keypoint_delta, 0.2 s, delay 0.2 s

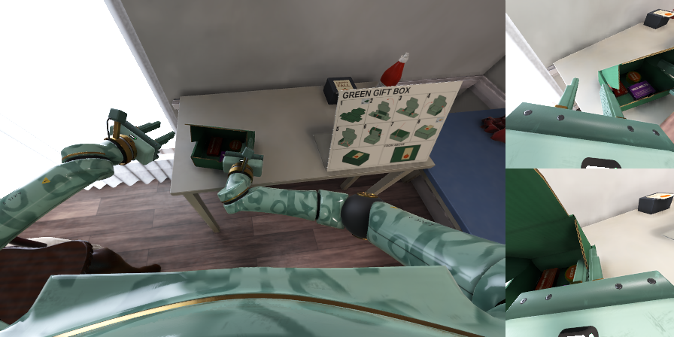R -13 495 383, 14 20 97, 99 -1 -14, 2. L -258 425 372, 35 45 82, 81 30 -51, 41. Base. Camera 583, 0 87 50, 100 0 0

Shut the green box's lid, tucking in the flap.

R500500500505503500496503501 L504448527508542451518524487 B500500500
